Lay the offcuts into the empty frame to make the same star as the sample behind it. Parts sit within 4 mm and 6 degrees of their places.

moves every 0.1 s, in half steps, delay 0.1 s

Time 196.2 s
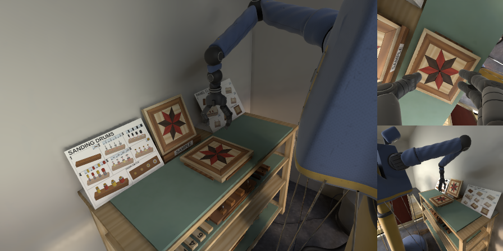C527 R525639519500600501593500464084t500446677i515552678m485553678e596507585

hold
hold
hold
hold
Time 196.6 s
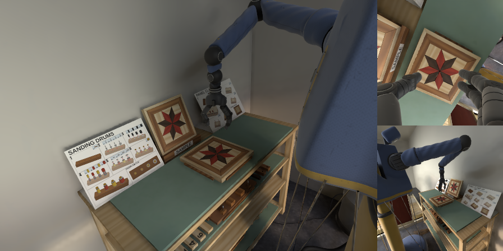C527 R525639519500600501593500464084t500446677i515552678m485553678e596507585

done
